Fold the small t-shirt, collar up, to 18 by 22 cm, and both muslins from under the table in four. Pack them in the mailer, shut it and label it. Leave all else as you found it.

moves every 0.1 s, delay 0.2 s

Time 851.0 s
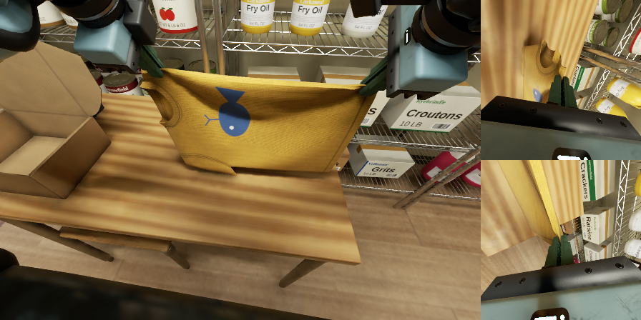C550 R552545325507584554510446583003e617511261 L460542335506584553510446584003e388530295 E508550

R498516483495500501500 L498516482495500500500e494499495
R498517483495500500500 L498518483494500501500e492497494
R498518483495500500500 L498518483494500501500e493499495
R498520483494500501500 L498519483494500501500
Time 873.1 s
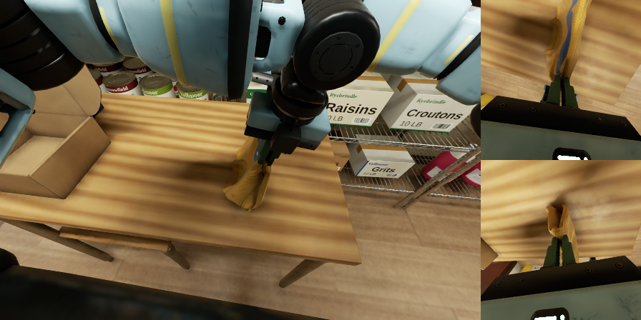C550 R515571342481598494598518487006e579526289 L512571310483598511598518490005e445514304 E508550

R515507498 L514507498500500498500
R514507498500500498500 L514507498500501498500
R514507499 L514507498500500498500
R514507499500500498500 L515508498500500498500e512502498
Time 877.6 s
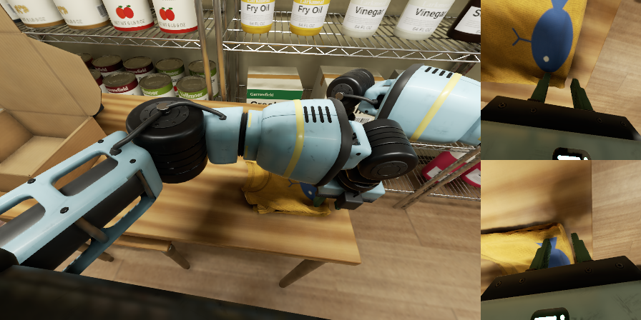C550 R555605337500600491599499488045e602539281 L551605305501600508599500488045e474547300 E508550

R498487501 L498487501
hold
R500500500
hold
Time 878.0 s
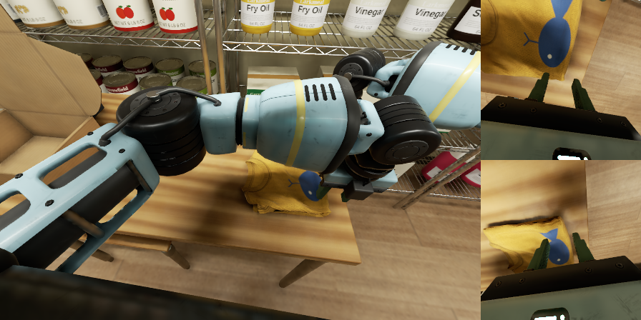C550 R555598337500600491599499488045e602536281 L551597305501600509599500488045e474544300 E508550

R502497500501499500500 L496498500
R506493501501496500500 L489493500
R512486500502493500503 L480486501501500500503
R517479499504490500500 L471480501502500500500
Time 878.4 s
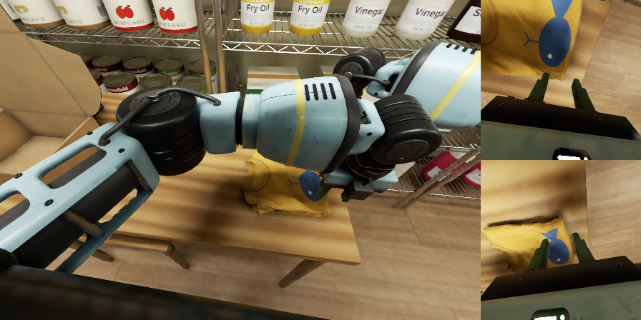C550 R555597337500600492599500490045e603535281 L549597305501600508599500488045e471544301 E508550

R519477499505488500503 L465477501503500500504
R519479498504486500500 L462479501503500499500e464486512
R518483497503485500500 L462483502502500500500
R517487496502485500500 L461487503501500500500
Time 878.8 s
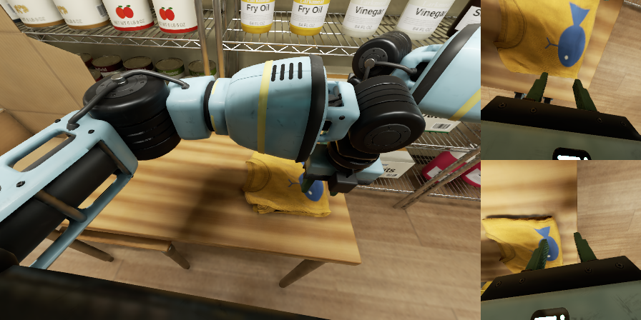C550 R562588337500600498600500505050e609531276 L537588305501599512599500488050e458539307 E508550

R515491494501484500500 L461491502501500500500
R514492493500483500500 L461492503502500500500
R513492491500482500500 L461492503
R512492489500483500500 L461492503501500501500
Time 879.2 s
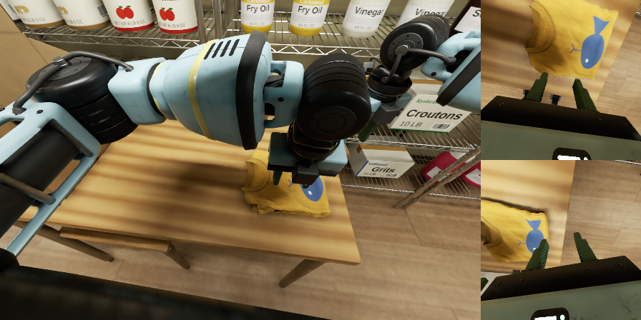C550 R569583335500600500596500528050e614530271 L520583306502599515599499488050e441537309 E508550

R512493487500483500500 L460493503502500500500e460495499
R511494485500483500500 L460493503e459495497
R510494483500483500500e513496485 L460494503501499500500e459498495
R509493482500483500500 L460494503501500501500e460499493
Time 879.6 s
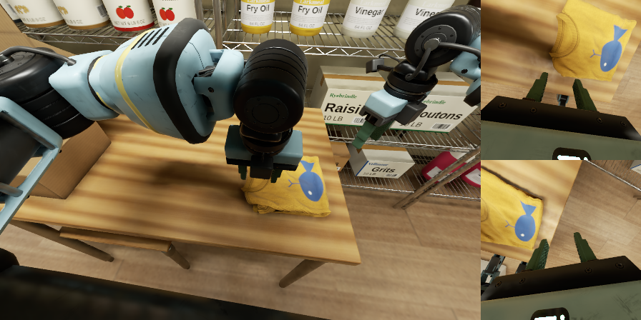C550 R575580330500600501585500552050e620530266 L503579307503598518599499488050e424535309 E508550

R508494481500482500500 L459495504502500501500e460497490
R508496479499482499500 L459496504
R507495478500483500500 L460495504502500500500
R505497476500483500500 L459497504
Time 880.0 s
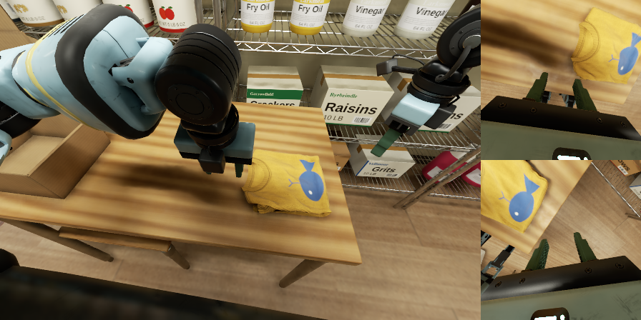C550 R578577322500600501569499573050e625528259 L486577308502598521599500488050e407535305 E508550

R504497474500483500500 L459496505501500500500
R504498473499483500500 L458497505501500500500
R503498472499483500500 L458498505502500500500
R501498471500483500500 L458498505502500500500
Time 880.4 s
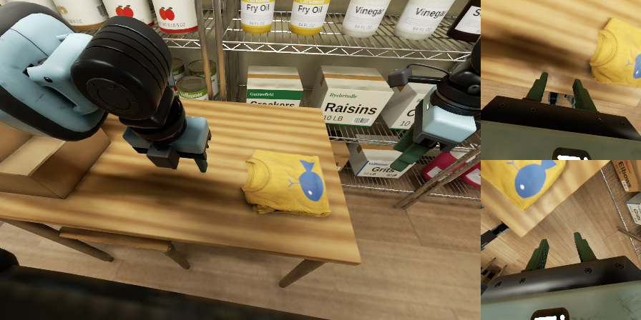C550 R581576312500600501548499588050e631530251 L468575310503597522599500488050e388536296 E508550

R500499472500484500500 L461499505
R500500477499487500500 L469499504501499500500e474499475
R500500485499492500500 L480500503
hold
